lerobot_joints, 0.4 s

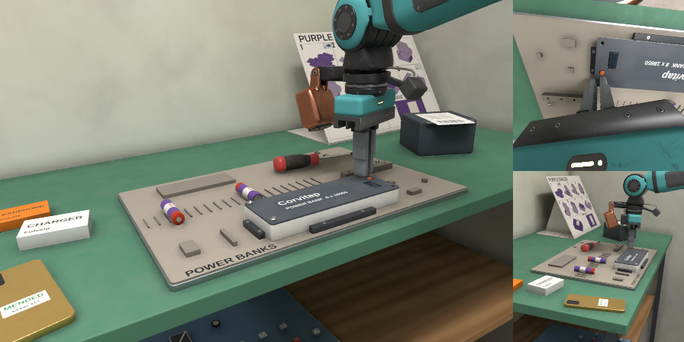R joints 4 -18 122 0 75 -19, 466 -26 900, 0 0 -100, -27 96 0, 7. Camera 25 431 1106, 82 -47 -32, -51 -86 -5
{"j1.pos": 3.6, "j2.pos": -17.5, "j3.pos": 122.4, "j4.pos": -0.1, "j5.pos": 75.3, "j6.pos": -19.2, "grip.pos": 7}

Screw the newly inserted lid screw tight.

{"j1.pos": 3.6, "j2.pos": -17.6, "j3.pos": 122.4, "j4.pos": -0.2, "j5.pos": 75.1, "j6.pos": 37.6, "grip.pos": 0}
